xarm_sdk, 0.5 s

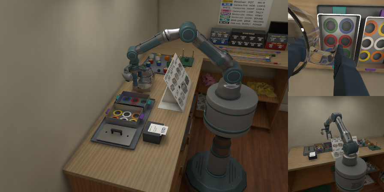R 672 115 193, -2 -4 -100, 25 97 -4, 52. Base. Camera 150 1480 1116, 26 -77 -58, -95 -30 -3
arm.set_servo_cartesian([671.7, 115.2, 193.1, -177.6, -0.4, 165.6])
arm.set_gripper_position(494)
base.move(0.0, 0.0, 0.0)

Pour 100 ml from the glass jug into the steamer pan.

arm.set_servo_cartesian([670.9, 119.1, 196.9, -175.0, -0.4, 165.6])
arm.set_gripper_position(403)
base.move(-0.4, -4.0, 0.0)
